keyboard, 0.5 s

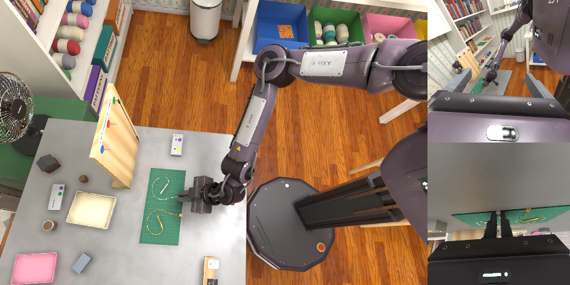R -31 864 140, -68 73 4, -6 0 -100, 7. L 359 399 -170, -37 25 89, 90 33 29, 110. Base. Camera 882, 8 93 37, 100 -9 0

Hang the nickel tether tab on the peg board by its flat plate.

R> a3 r12 w1 k2 e1 x7 L> a1
